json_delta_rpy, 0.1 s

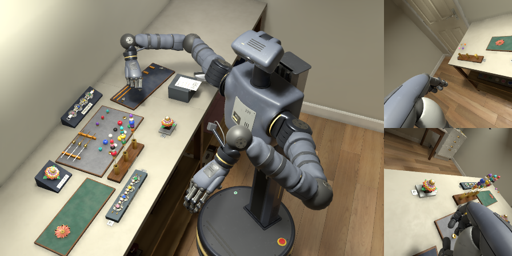R 304 -538 124, 2 4 -100, 34 94 4, 9, tips 17 30 106, 17 65 108, 6 43 74, -10 40 66, -21 40 59. L 531 300 374, 0 0 -100, -100 0 0, 96, tips 15 12 123, 21 -106 124, 4 -106 125, -13 -107 122, -28 -104 102. Base. Camera 1019 937 1420, -41 -59 -69, -83 56 1

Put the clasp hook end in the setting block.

{"right": {"position": {"x": 3.4, "y": -5.2, "z": -4.4}, "rotation": {"roll": -0.1, "pitch": -0.2, "yaw": 3.9}, "grip": 0.10}}
